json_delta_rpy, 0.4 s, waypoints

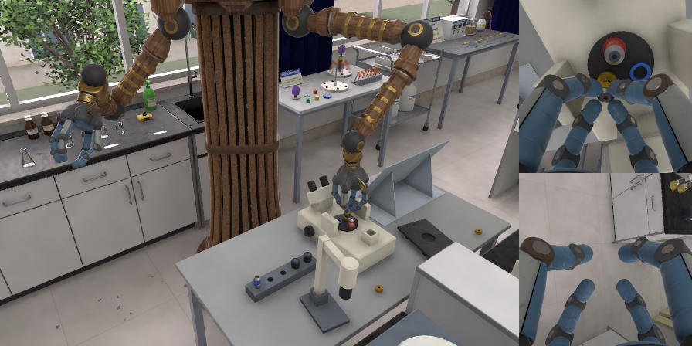R 622 -519 469, 67 -21 -71, -20 -98 10, 50, tips 0 -35 179, 35 0 179, 0 35 179, -35 0 179. L 481 409 148, -2 5 -100, 85 -53 -4, 20, tips 0 20 179, 20 0 178, 1 -19 178, -18 -1 178. Base. Camera 1730 33 1073, -85 2 -52, 4 100 -2

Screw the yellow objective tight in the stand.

{"right": {"position": {"x": -0.1, "y": 0.6, "z": 0.3}, "rotation": {"roll": 0.2, "pitch": 0.6, "yaw": -0.2}, "thumb": {"thumb_x": 0.0, "thumb_y": -0.1, "thumb_z": 0.0}, "index": {"index_x": 0.1, "index_y": 0.0, "index_z": 0.0}, "middle": {"middle_x": 0.0, "middle_y": 0.1, "middle_z": 0.0}, "ring": {"ring_x": 0.5, "ring_y": 0.0, "ring_z": 0.7}}, "left": {"position": {"x": 0.1, "y": 0.7, "z": 2.2}, "rotation": {"roll": 0.1, "pitch": -2.2, "yaw": 47.8}, "grip": 0.12, "thumb": {"thumb_x": 0.0, "thumb_y": 0.8, "thumb_z": -0.1}, "index": {"index_x": 1.4, "index_y": -0.1, "index_z": 0.1}, "middle": {"middle_x": 0.0, "middle_y": -1.6, "middle_z": -0.1}, "ring": {"ring_x": -2.9, "ring_y": 0.7, "ring_z": 0.0}}}
